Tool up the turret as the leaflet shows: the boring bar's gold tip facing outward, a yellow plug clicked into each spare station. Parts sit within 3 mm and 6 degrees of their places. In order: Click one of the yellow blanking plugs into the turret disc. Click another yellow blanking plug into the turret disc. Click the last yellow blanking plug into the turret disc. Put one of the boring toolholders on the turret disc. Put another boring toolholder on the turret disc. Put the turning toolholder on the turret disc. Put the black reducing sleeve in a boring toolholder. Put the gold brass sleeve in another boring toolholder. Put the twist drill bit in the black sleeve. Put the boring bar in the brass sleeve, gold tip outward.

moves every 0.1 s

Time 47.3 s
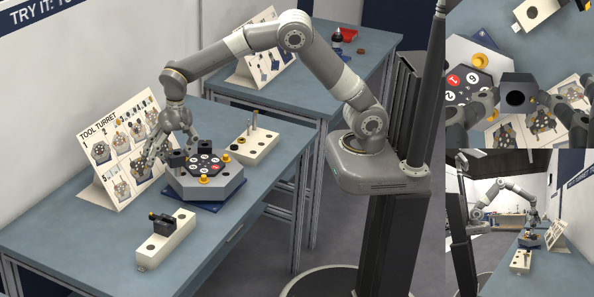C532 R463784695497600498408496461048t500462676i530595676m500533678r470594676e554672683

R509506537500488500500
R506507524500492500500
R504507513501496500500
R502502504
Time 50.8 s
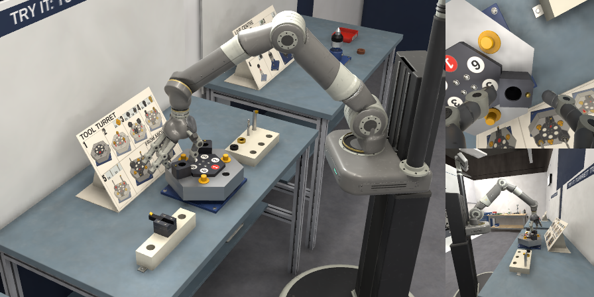C532 R465796702497600499414496449067t500453676i530623659m500544678r470622659e550675689

R495482468500493500500r500504497
R494490457500490500500i500501499
R493496452500489500500
R493498452500489499500
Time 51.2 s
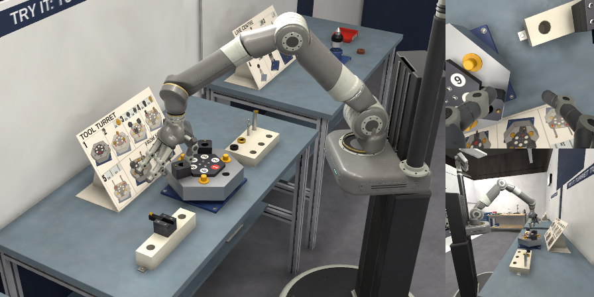C532 R463792684497600498423496437067t500454676i530623658m500543678r470625657e551674683

R492499452500489499500e495507480
R493500452500489500500i500502498
R493501452500489500500
R493502452499489500500
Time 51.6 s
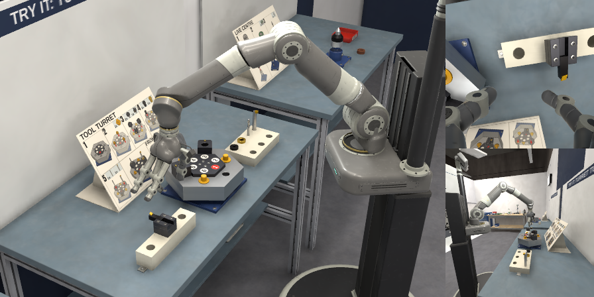C532 R460792665498600498433497426067t500454676i530623659m500543678r470625657e549678674

R492504453499489500500
R493506454500489500500
R494510459500491501500
R496513467499493501500
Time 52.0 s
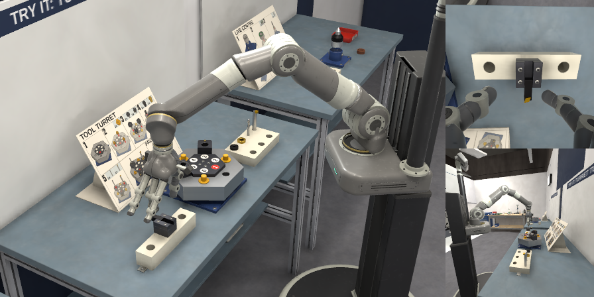C532 R456796642498600498447497415067t500454676i530623659m500543678r470625657e545684667

R497513481499496500500
R498511491500498500500
R500507497
hold
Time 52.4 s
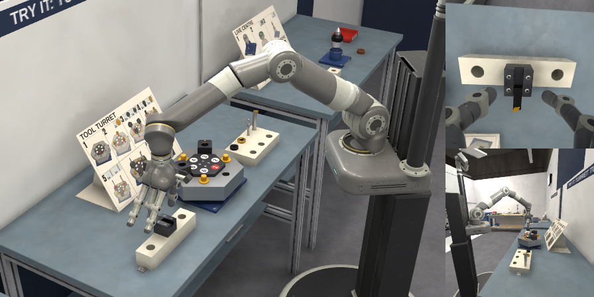C532 R456800639499600498450497414067t500454676i530623659m500543678r470625657e542688664

hold
hold
R499504500
R499509500
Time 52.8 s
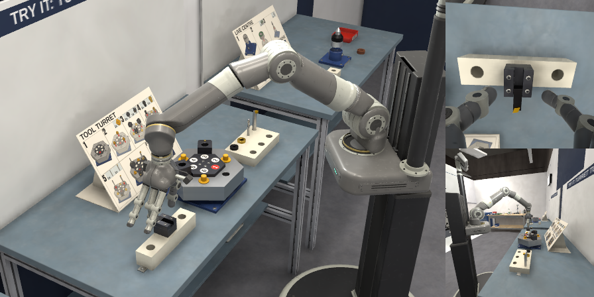C532 R456801639499600497449497414067t500454676i530623659m500543678r470625657e542688664

R500515500
R501519500
R500519500
R500515501t500504500i500502498m500496500
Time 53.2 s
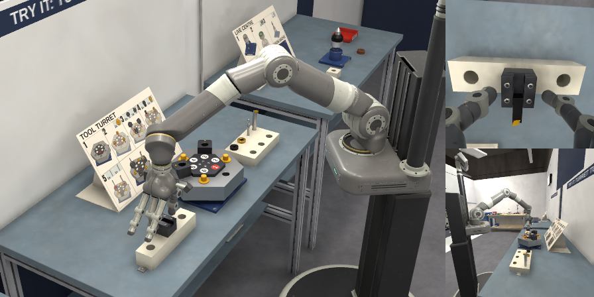C532 R456808638499600497449497414067t500454676i530623659m500543678r470625657e540691664

R500510501t500505500m500495500
R500505500t500505500m500495500
R500502500t500505500m500495500
Rt500505500m500495500
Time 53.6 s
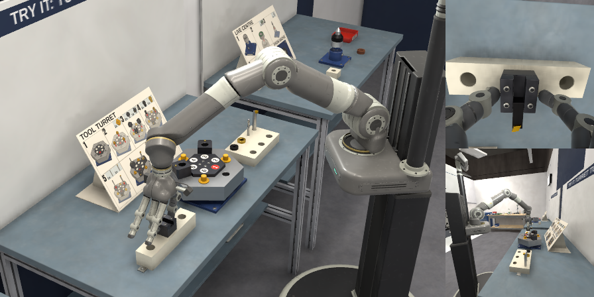C532 R456811639499600497449497414055t500459676i530622660m500538678r470625657e539693664

Rt500505500m500495500
Rt500505500m500495500
Rt500501500m500495500
Rt500503499m500495499
Rt500511497i500499500m500483495r500497503
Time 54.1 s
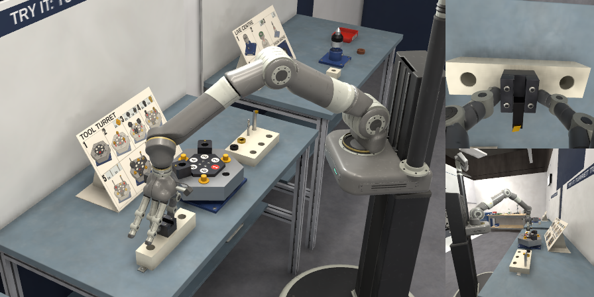C532 R456811639499600497449497414049t500462676i530622660m500533678r470625657e539693664

Rt500519495i500496503m500473491r500493506
R500499500t500522494i500493506m500470489r500491508
R500494500t500522494i500494505m500469489r500492506
R500487500i500495503r500492506
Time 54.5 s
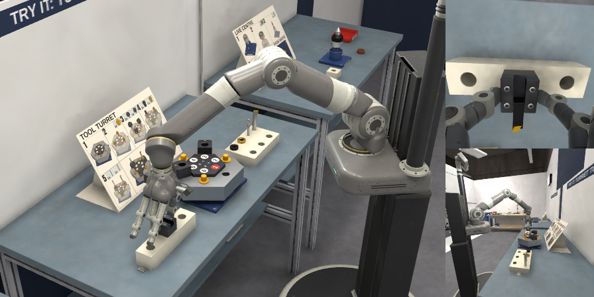C532 R456811639499600497449497414046t500463676i530613667m500532678r470614666e539692664

R500475500i500496503r500493505
R500463500i500497502r500497502
R501451502500502501500
R504447506500507500500
